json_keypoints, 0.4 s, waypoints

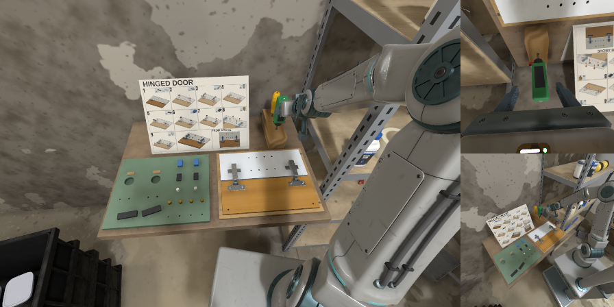R 625 47 200, 70 16 -70, -23 97 0, 77. Base. Camera 0 162 687, 63 10 -77, 16 -99 0
{"arm": {"points": [541.6, 26.8, 284.3, 636.5, -0.8, 200.6, 613.9, 94.0, 200.4]}, "base": [0.0, 0.0, 0.000]}

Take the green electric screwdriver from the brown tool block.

{"arm": {"points": [553.3, 33.6, 284.5, 653.5, 7.5, 206.7, 631.0, 102.3, 206.9]}, "base": [0.3, 0.0, 0.000]}
